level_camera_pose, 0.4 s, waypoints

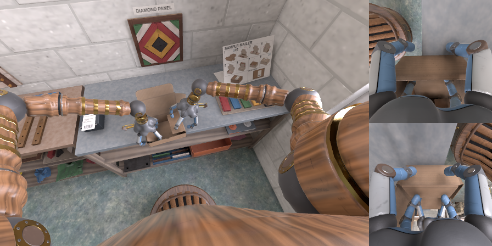R -23 792 479, -34 93 -11, -41 -25 -87, 100, tips 0 -60 178, 59 0 178, 0 60 178, -59 0 178. L -222 852 413, 1 100 0, -88 0 48, 109, tips 0 64 179, 64 0 179, 0 -64 179, -64 -1 179. Base. Camera 1693, 0 86 51, 100 0 0
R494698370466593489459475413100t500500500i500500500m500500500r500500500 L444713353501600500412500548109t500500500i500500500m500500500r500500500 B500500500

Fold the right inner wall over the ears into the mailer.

R492702369489599496455492411042t500519496i477500494m500475494r524500494 L444716353495600498412496547117t500501500m493492502r504502501
